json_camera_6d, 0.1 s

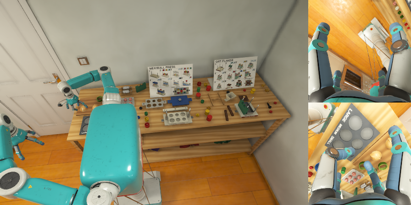R -588 37 1261, 4 64 77, -3 -76 64, 29, tips 0 -21 123, 71 0 123, 0 21 123, -71 0 123. L -673 228 882, 4 65 76, -10 -75 65, 126, tips 0 73 123, 73 0 123, 0 -73 123, -73 0 123. Base. Camera 1211, -4 -65 -76
{"right": {"position": [-0.588, 0.037, 1.261], "rotation": [-0.999, 0.051, 0.008, -0.034, -0.765, 0.643], "gripper": 0.029, "thumb": [0.000, -0.021, 0.123], "index": [0.071, 0.000, 0.123], "middle": [0.000, 0.021, 0.123], "ring": [-0.071, 0.000, 0.123]}, "left": {"position": [-0.673, 0.228, 0.882], "rotation": [-0.994, 0.101, -0.034, -0.098, -0.753, 0.650], "gripper": 0.126, "thumb": [0.000, 0.073, 0.123], "index": [0.073, 0.000, 0.123], "middle": [0.000, -0.073, 0.123], "ring": [-0.073, 0.000, 0.123]}, "base": [0.000, 0.000, 0.000]}

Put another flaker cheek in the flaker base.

{"right": {"position": [-0.559, 0.018, 1.285], "rotation": [-0.997, 0.077, -0.014, -0.068, -0.763, 0.643], "gripper": 0.029, "thumb": [0.000, -0.021, 0.123], "index": [0.072, 0.000, 0.123], "middle": [0.000, 0.021, 0.123], "ring": [-0.071, 0.000, 0.123]}, "left": {"position": [-0.673, 0.228, 0.882], "rotation": [-0.994, 0.100, -0.034, -0.098, -0.753, 0.650], "gripper": 0.126, "thumb": [0.000, 0.073, 0.123], "index": [0.073, 0.000, 0.123], "middle": [0.000, -0.073, 0.123], "ring": [-0.073, 0.000, 0.123]}, "base": [0.000, 0.000, 0.000]}
